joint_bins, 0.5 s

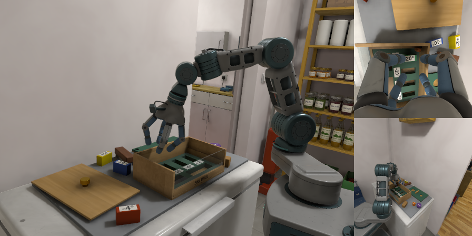R joints 53 -90 17 96 7 51 87, 543 118 146, 27 11 -96, 55 -83 6, 56, tips 0 -38 157, 37 0 157, 0 37 157, -37 0 157. Torso joints 573. Base. Camera 75 836 465, 48 -84 -25, -86 -50 6

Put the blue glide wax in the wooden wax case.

78 195 187 40 132 168 64 92 128 128 128 128 128 128 128 128 128 128 128 128 128 128 128 128
